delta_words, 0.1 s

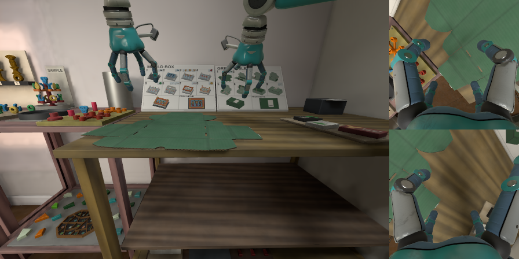R 157 -13 465, 3 87 49, 100 -1 -5, 101, tips 0 -57 123, 102 0 102, 0 57 123, -57 0 123. L -178 -31 428, 0 91 41, 100 0 0, 100, tips 0 56 123, 57 0 123, 0 -57 123, -57 0 123. Base. Head 0 17. Camera 125, 0 30 96, 100 0 0

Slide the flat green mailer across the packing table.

R left 8 down 7 away 4 close 12t500506500i503500498m500494500r506500500 L left 22 down 8 away 23 tipaway 2 close 14t500493500i493500500m500507500r507500500 B500500500
